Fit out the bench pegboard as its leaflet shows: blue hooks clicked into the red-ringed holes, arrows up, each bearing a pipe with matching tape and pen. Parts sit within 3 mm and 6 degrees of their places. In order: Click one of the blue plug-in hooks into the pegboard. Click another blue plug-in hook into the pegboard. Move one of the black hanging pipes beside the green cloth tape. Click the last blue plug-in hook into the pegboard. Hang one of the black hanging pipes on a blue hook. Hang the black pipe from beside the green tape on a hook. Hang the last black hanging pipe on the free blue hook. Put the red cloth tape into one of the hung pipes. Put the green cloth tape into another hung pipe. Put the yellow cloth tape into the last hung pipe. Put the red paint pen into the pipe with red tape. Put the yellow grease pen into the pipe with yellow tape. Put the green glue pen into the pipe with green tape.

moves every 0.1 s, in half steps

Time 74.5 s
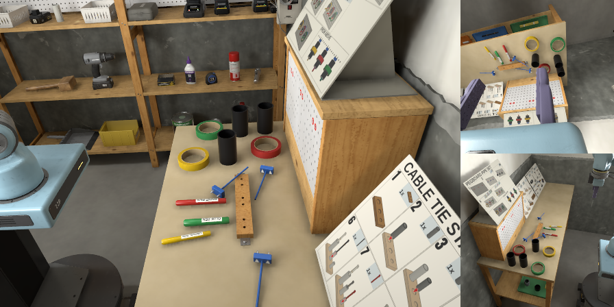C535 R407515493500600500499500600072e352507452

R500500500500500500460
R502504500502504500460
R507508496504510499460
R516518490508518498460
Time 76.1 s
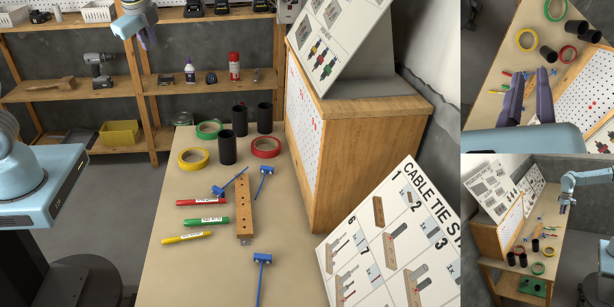C535 R448565470510593535568468566016e361508447

R569586460516530507500
R571588460516530507500
R571588462518528508500
R569586462518526508500
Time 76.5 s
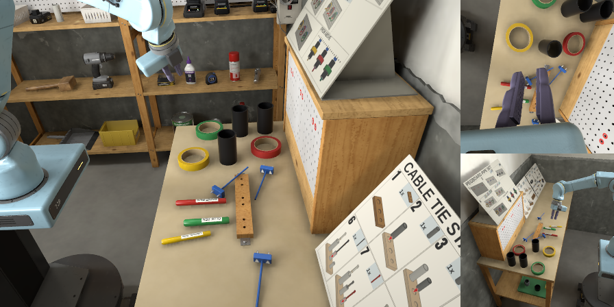C535 R463584462513589544582466545016e377514446

R569586460519528510500
R569586462519528510500
R568586464519526510500
R570588464519526512500
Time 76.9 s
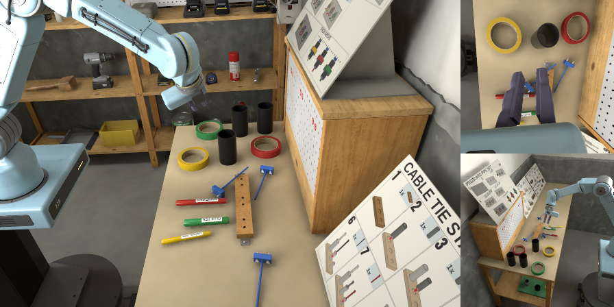C535 R478602454516583553592468522016e396524443

R570586464519524512500
R566584467519524512500
R567586469520524514500
R567586471520524516500
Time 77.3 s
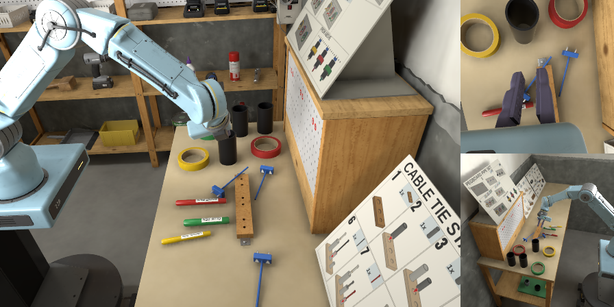C535 R493620446518577561597477500016e413540436

R567584471520524514500e572596472
R566586473522524516500e567604471
R565584477522522518500
R551568480518518515500
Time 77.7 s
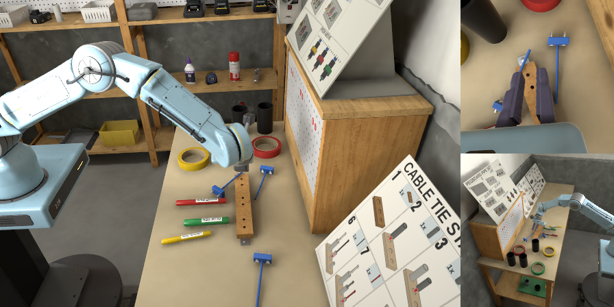C535 R507638440520569569598491480016e427562429

R529538492511510506500
R516520498507506503500
R518526498508508507500
R528540498513512512500
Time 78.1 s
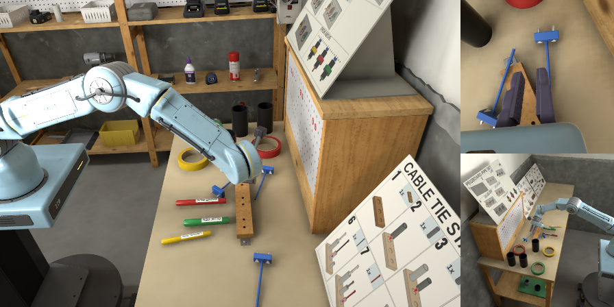C535 R512644439522566572596498473016e431572426

R533548503518516515500
R528540504515514513500
R513520503
hold
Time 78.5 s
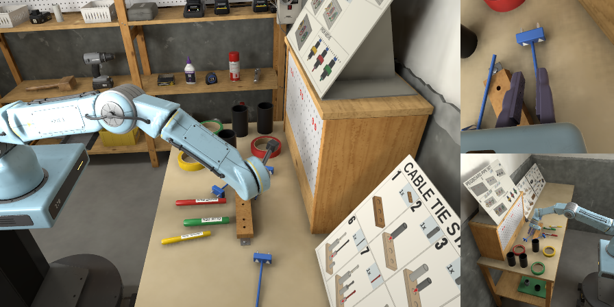C535 R516651440523561576594507466016e435585424

hold
R500500502
R505506513
R510514526
R511520530
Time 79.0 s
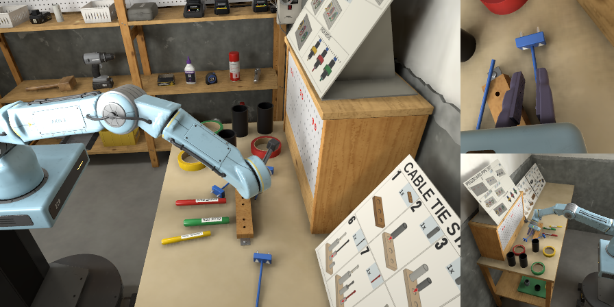C535 R517652443523561576594507466016e435586425

R508520525
R506516519
R503512516
R502508510
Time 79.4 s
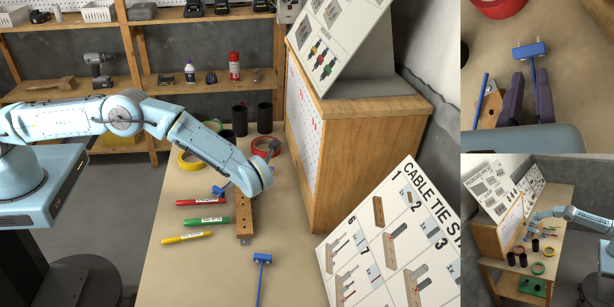C535 R519656447523561576594507466016e436589428

R501504504
R500502502
R498500502500500500484
R496500501
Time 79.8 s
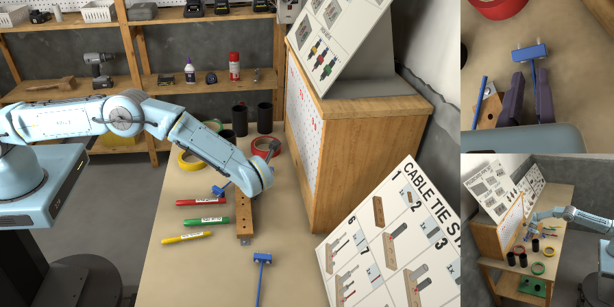C535 R519656448523561576594507466014e436590428

hold
hold
R500500500
hold
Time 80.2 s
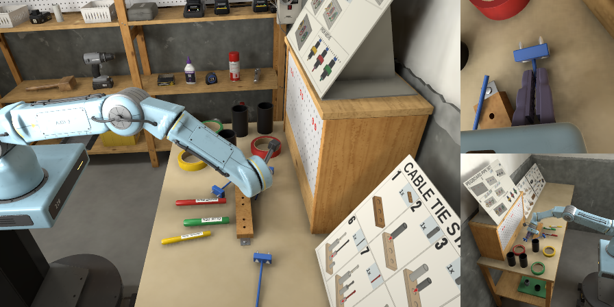C535 R518656448523561576594507466003e436589428

hold
R500488500
R500474500
R500454502500502500500
R500444502498508502500
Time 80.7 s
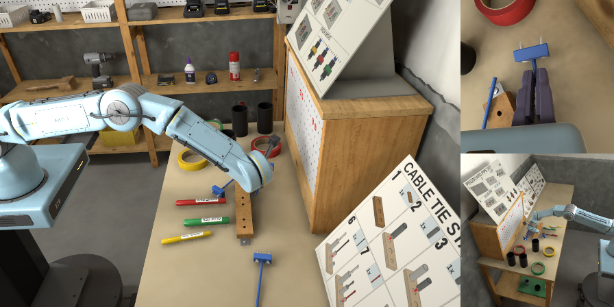C535 R518651448523561576594507466003e436585429

R500434502492522508500
R501428504488536513500
R500418508487544513500
R502410508487548513500
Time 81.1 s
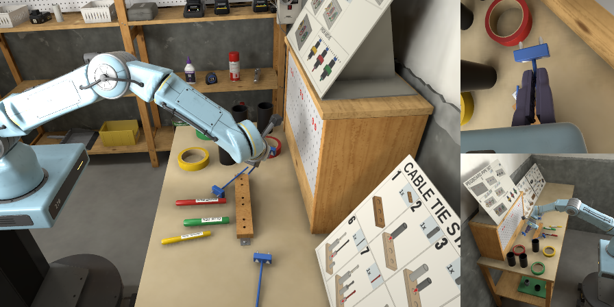C535 R518636449535568564582511444003e430566437

R502406510488550513500e456418577
R504406509490552510500
R507412511490552508500
R508412510491554506500
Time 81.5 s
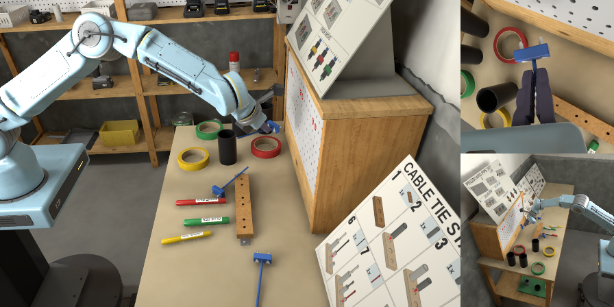C535 R519616451549576542554511417003e421551453

R513418512493554504500
R514426509494550501500
R511450506498534498500
R509474504500518498500
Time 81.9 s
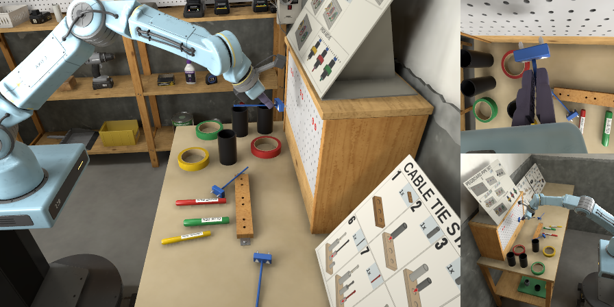C535 R521600453559578521523509403003e415547465

R511482502498514498500
R513480503498520498500
R525476503497526497500
R537476502499530496500
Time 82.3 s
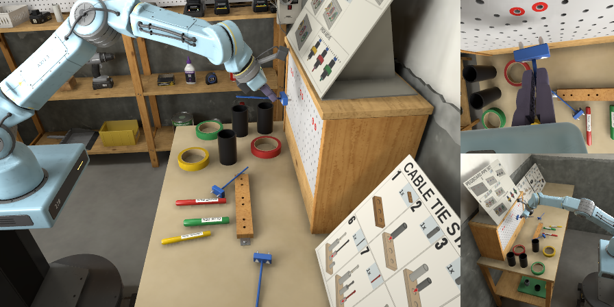C535 R525596453563577511508507401003e416549470

R528488504500520498500
hold
R500498498500500498500
hold
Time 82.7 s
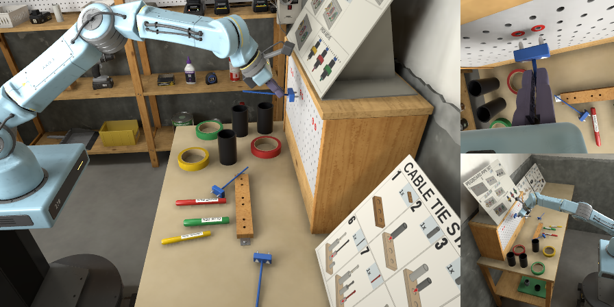C535 R528594453564577505500507400003e417553472

hold
R506500501
R513500501
R513502501
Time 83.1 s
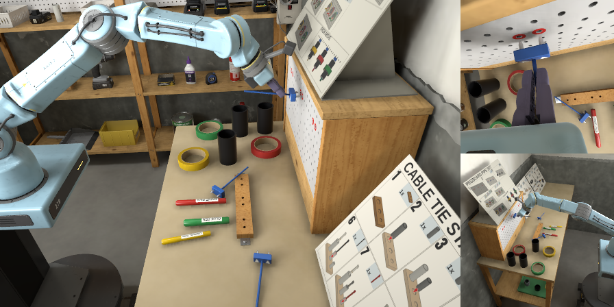C535 R530594453564577505500507400003e418554471

R509502502500500498500
R509500502
R511500502
R516500498
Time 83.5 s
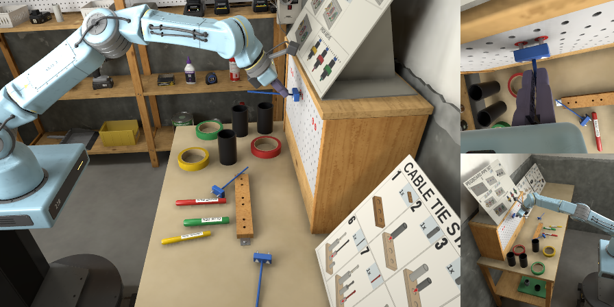C535 R532594454565576505500507400003e420556470

R518500500
R520502500
R523502501
R527504500
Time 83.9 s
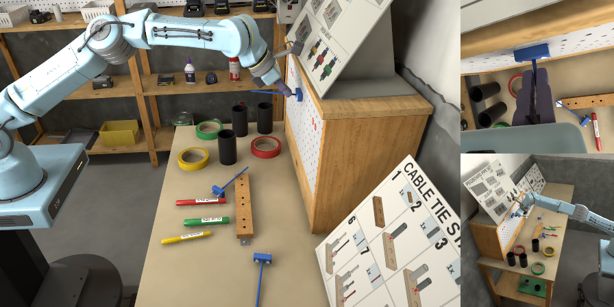C535 R534594453563577505500507400003e423559468

R527504500
hold
R525504501
R515502501
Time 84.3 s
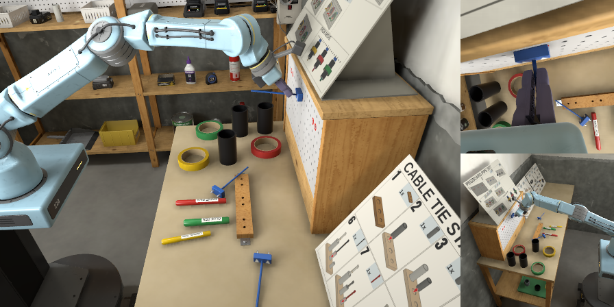C535 R534594453563578506500507400003e423560467

R506502501
R498500500
R494500499
hold
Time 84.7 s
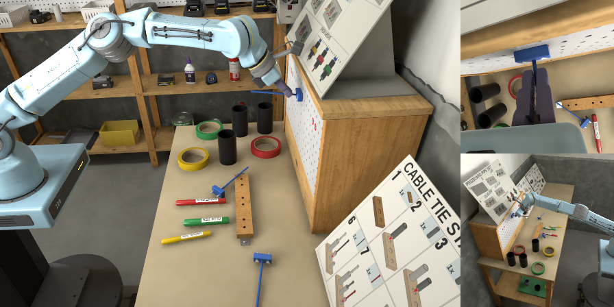C535 R534594453565576505500507400003e422558469

hold
R498498500 B500500500
hold
hold
hold
R500500500
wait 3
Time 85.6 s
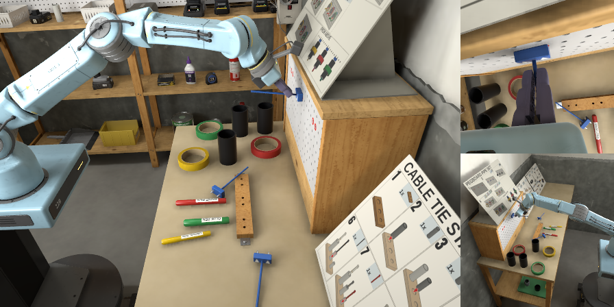C535 R534594453565576505500507400003e422558469

R498500500500500500510
hold
hold
hold
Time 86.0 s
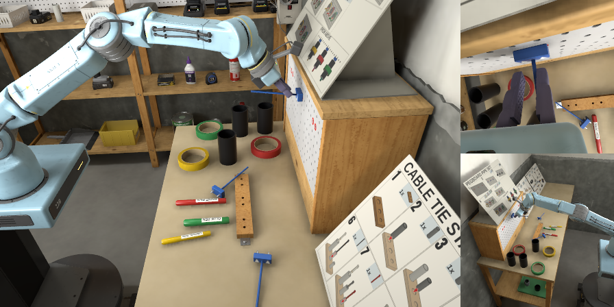C535 R534594453565576505500507400016e422557469

hold
R494492499
R485480495
R471466490
R458458485500500500508
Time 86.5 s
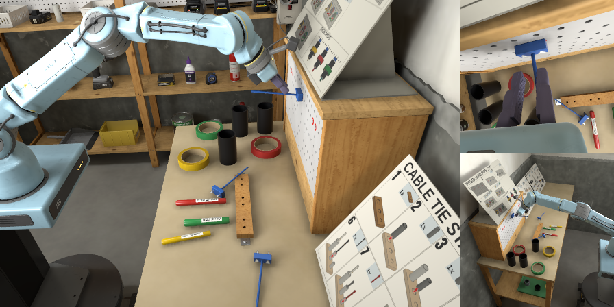C535 R530590452565576505500507400016e419553470

R445464465503502503500
R437480438506504507500
R442504415506506509500
R451526408507504511500
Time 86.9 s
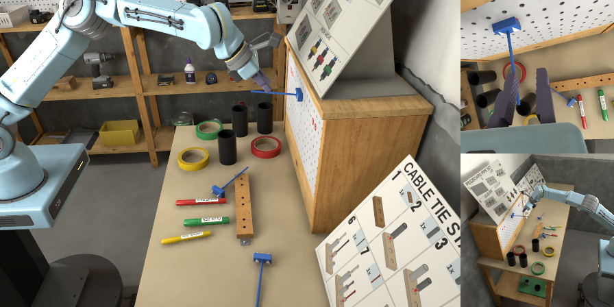C535 R518586441562578506497510401024e411542467

R459544407507504511500
R466550403506504509500
R471554408506504507500
R476558409504504507500
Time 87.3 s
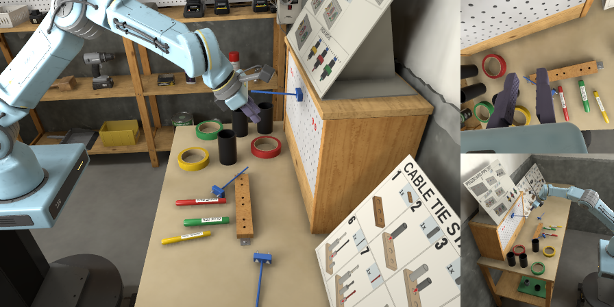C535 R510596421557581508494514401024e412540456

R478560411504504507500
R481564412506504507500
R482568412506504507500
R485570413504504507500
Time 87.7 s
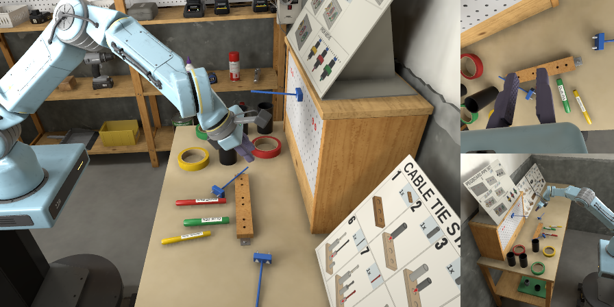C535 R506610401553584509490517402024e417544444

R488570419504504507500
R488572419504504507500
R493574422504504507500e533556444
R495578423504504507500e533564444
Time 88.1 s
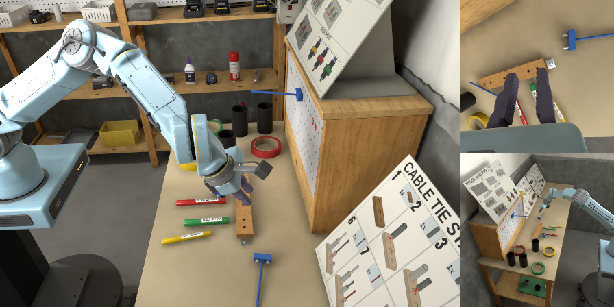C535 R504626384549587510486519403024e424555432

R498562443503504505500
R499534469
R500522484500500502500
R502528481500500502500
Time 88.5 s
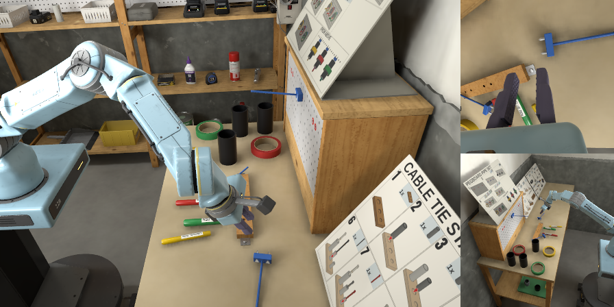C535 R504635376546588511484520403024e427563425

R507544474503502503500
R513556477503504503500
R511550483503502503500
R505524493
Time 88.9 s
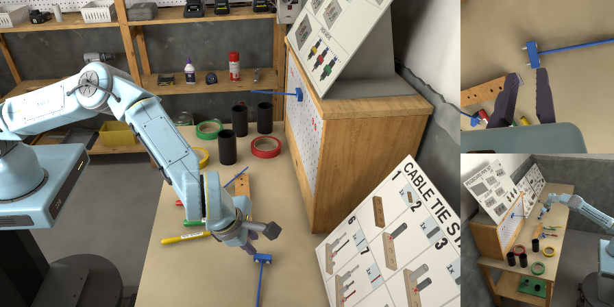C535 R505646371544589512482522404024e430572419

hold
hold
R502502500
R509512502
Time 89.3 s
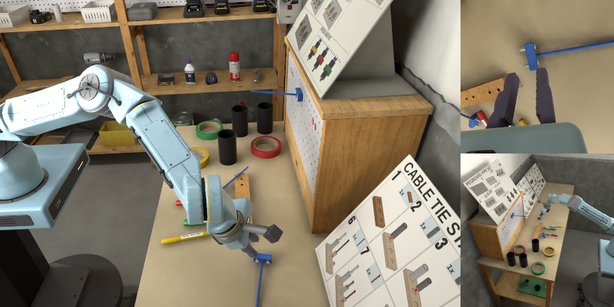C535 R506646370544589512482522404024e430572419

R517524502
R519528504
R515526503
R511522504
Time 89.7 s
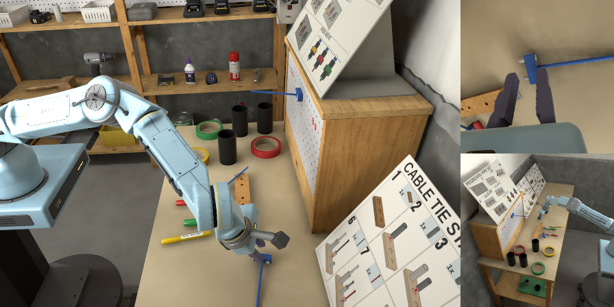C535 R509652371544589512482522404024e432578418

R509518502498500500500
R506510501
R502506502
R500504502
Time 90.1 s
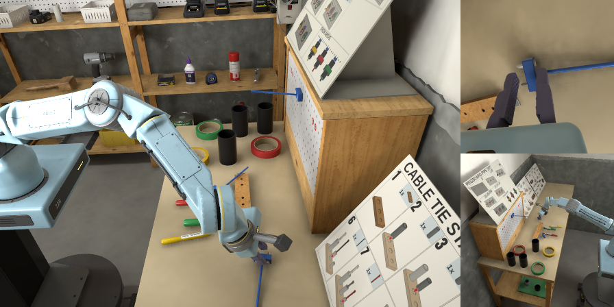C535 R510654371544589511482521404024e432580417

R501500504500500500476
R501498504
R501498504
hold
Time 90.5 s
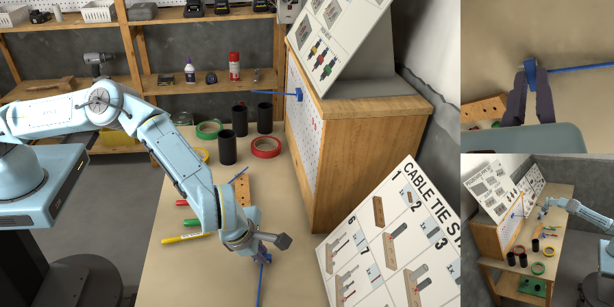C535 R511654372544589511482521404012e433580418

hold
hold
hold
hold
R500486500
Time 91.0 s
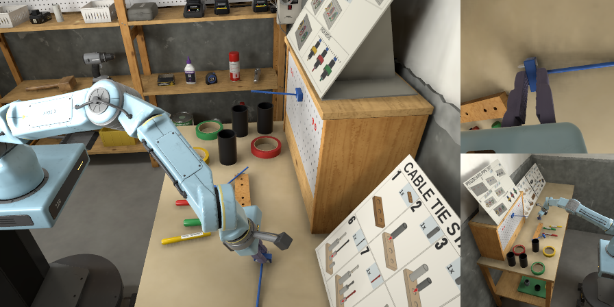C535 R511654372544589511482521404011e433580418

R500472500500502500500
R496464501500514502500
R492466500501528504500
R488474503501544504500
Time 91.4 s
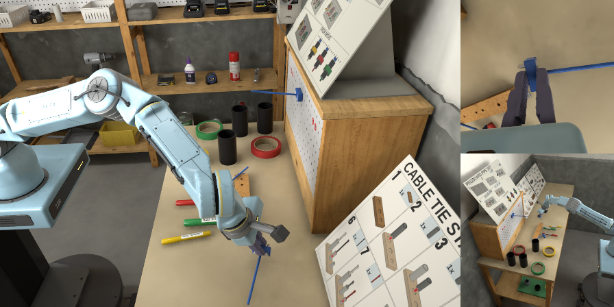C535 R510647372544590505468521408011e432576422

R482482502498556502500
R482490502498552500500
R484496502500546500500
R486506501500546498500
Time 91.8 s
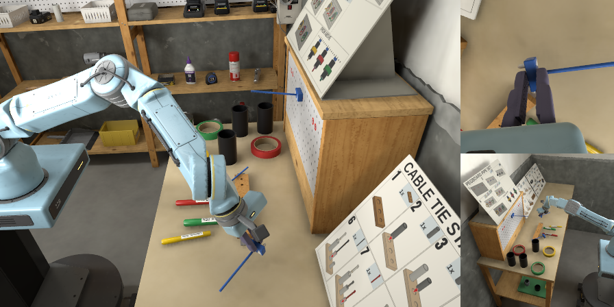C535 R506645373542590489436521427011e433573434

R488516503497544497500
R492528502498528498500
R498536500e509528512
R500532500e507524505
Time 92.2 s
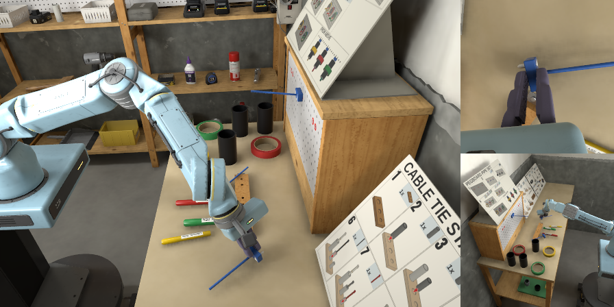C535 R505651373540590481424521438011e434577440

R500524502
R500514500
R500510498
R500506500
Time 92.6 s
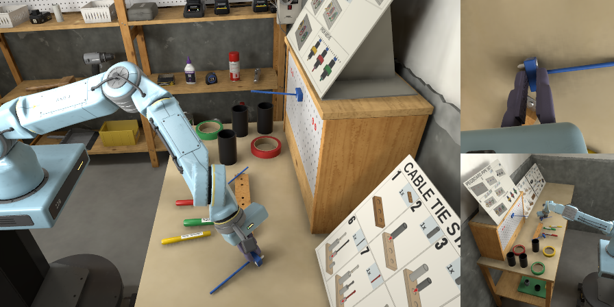C535 R505654373541590481425521438011e435580440

R500502500500500500512
hold
hold
hold
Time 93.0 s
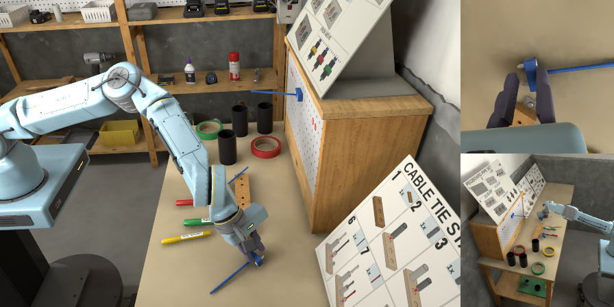C535 R505654373541590481424521438024e435580440

hold
R498500498
R495500497
hold
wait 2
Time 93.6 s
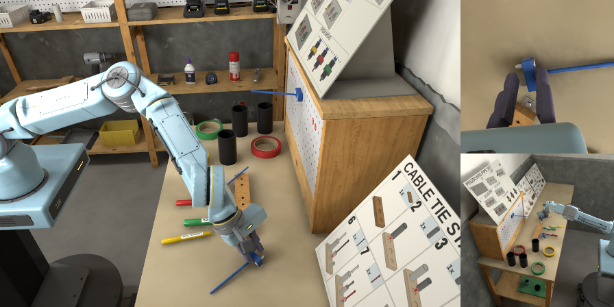C535 R504654373541590481425521438024e435579440

R495486503
R487472505500498500500
R482466504500488498500
R484474500502476498500
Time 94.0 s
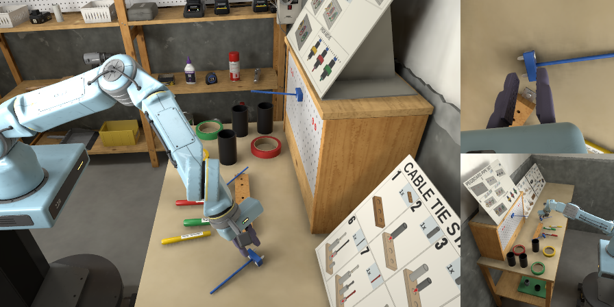C535 R502650373542589483427522435024e433574441

R487484495501460496500
R490494492501448494500
R491498488498442492500
R488502484497440488492
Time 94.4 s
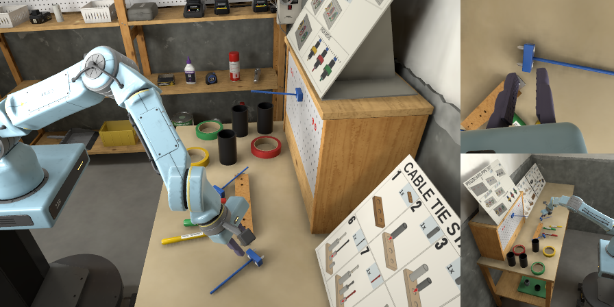C535 R499648372549587498455524414024e430566429

R488502482498440484500
R487504480498440482500
R490504482495440479500
R490506482494440475500
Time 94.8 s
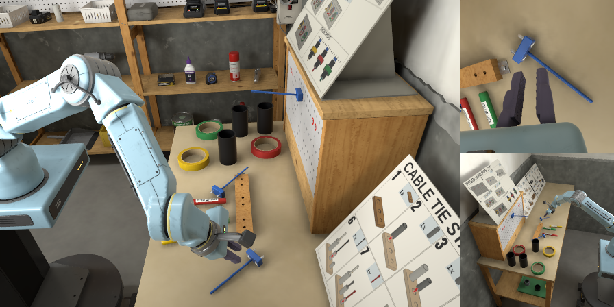C535 R497648368556580519500523403016e425565412

R489508480494440471500
R490508482493444469500
R493504487495462477500
R497502495497480488500e495514479
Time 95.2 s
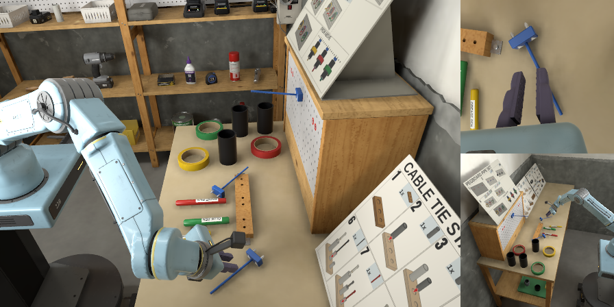C535 R495649364560570538540514410016e420569396

R498502498498484490500
R499506496497480486500
R499508494495472479500
R502508500494468475500
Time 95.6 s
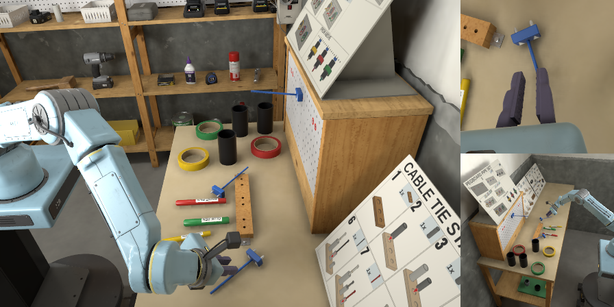C535 R495650364561565546555507417016e419572391

R502504500496478482500
R500502500
hold
R500500500500500500500
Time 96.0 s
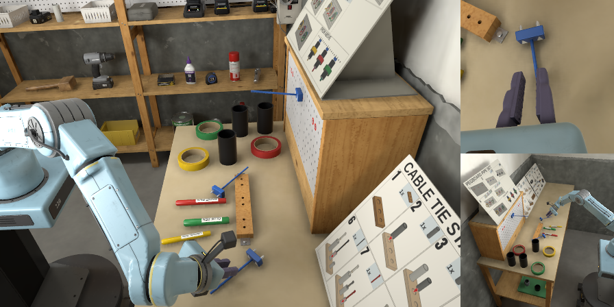C535 R495651364561561550563500423016e418575388

R502502502
R510510508
R518518515
R520520518
